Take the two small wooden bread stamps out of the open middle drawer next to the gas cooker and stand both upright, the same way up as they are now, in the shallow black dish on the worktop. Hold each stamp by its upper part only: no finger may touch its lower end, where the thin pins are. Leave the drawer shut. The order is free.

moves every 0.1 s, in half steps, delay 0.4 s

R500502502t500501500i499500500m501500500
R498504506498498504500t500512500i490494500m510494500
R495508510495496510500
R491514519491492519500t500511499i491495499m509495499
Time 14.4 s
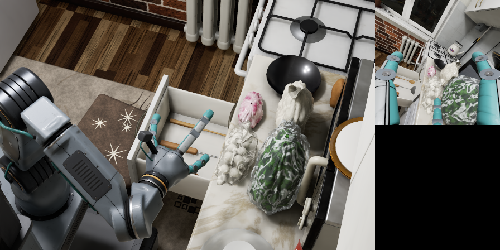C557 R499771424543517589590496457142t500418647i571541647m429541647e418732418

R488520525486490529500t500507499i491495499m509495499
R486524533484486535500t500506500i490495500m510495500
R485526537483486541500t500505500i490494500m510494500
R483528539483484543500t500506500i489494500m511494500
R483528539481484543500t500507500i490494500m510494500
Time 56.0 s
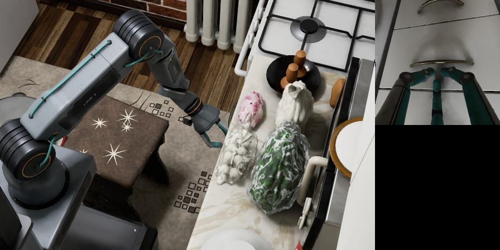C557 R529888489567565464569462562017t500485647i513508647m484509648e468774495

hold
R498502500
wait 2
R482500503t500489500i510506500m491505500
R465498510t500481500i516509500m484509500
R443490518
R431480523
R425470523
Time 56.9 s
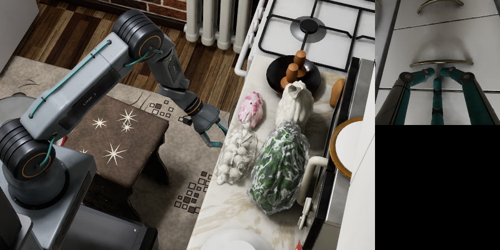C557 R529888489567565464569462562015t500484647i513508647m486508647e467774495

R425464521i502501500
R429456521
R433452519
R445456516500502500500
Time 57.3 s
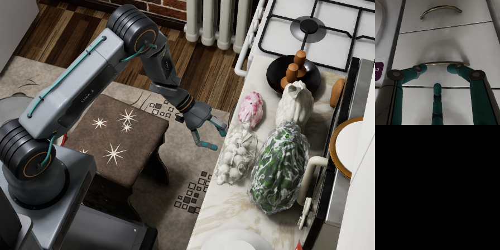C557 R520886492567565464569462562050t500466647i528516647m472516647e461770500

R459464513
R476478508
hold
hold
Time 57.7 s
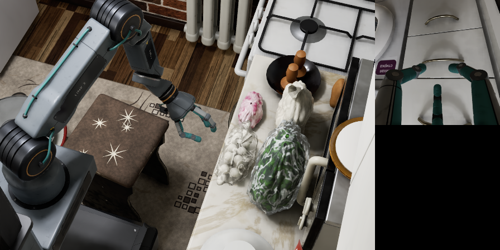C557 R508878496567565465569462562052t500466647i529517647m471517647e452762503

hold
hold
hold
hold
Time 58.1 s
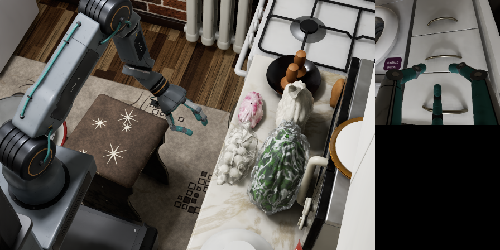C557 R504874498567565464569462561052t500466647i529517647m471517647e449759503

hold
R502502498
hold
hold
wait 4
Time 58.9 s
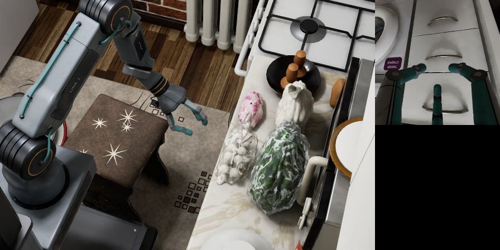C557 R504875497567565464570462561052t500466647i529517647m471517647e449759503

hold
hold
hold
hold
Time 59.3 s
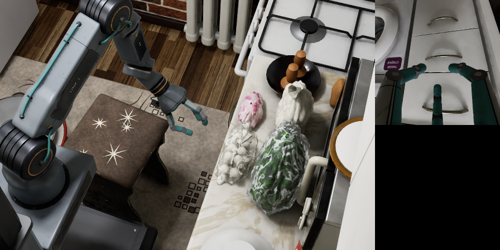C557 R504875497567565464570462561052t500466647i529517647m471517647e449759503

hold
hold
hold
hold
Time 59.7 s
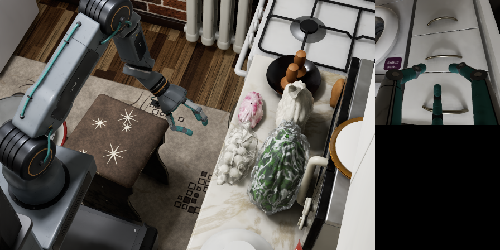C557 R504875497567565464570462561052t500466647i529517647m471517647e449759503

done
